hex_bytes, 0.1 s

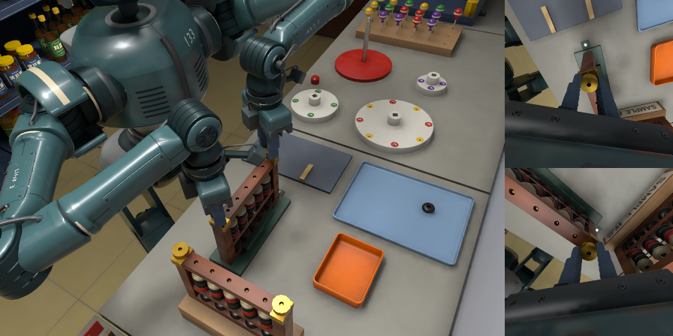R -111 572 436, 1 100 0, 33 0 -94, 24. L -13 568 592, 0 100 0, 48 0 -88, 24. Base. Camera 744, -6 72 69, 100 8 0

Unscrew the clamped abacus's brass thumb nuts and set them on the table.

800800800800800800E3F7F77D77867FE818891E3F800800800
